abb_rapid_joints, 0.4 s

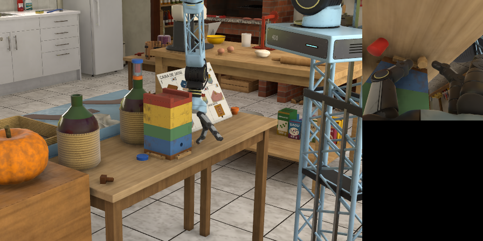R joints 63 75 -11 100 63 29 90, 285 -493 38, 18 23 -96, -78 62 0, 46, tips 0 -36 176, 30 122 159, 0 34 178, -30 125 157. Torso joints 779. Base. Camera 1169 1483 752, -38 -88 -28, -92 39 1
MoveAbsJ [62.8,74.7,-11.1,100.2,63.0,28.6,90.1], vmax, fine, tool0;
g_MoveTo 46.1;
Set_thumb [0.0,-35.9,176.0];
Set_index [30.3,122.1,159.3];
Set_middle [0.0,33.5,178.2];
Set_ring [-30.3,124.9,156.6];
Set_torso [779.1];
Set_base [0.0,0.0,0.0];

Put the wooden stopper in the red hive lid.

MoveAbsJ [62.9,74.8,-11.0,100.2,63.2,28.4,90.0], vmax, fine, tool0;
g_MoveTo 34.1;
Set_thumb [0.0,-28.9,176.0];
Set_index [30.3,125.0,156.6];
Set_middle [0.0,26.5,178.2];
Set_ring [-30.3,124.6,156.1];
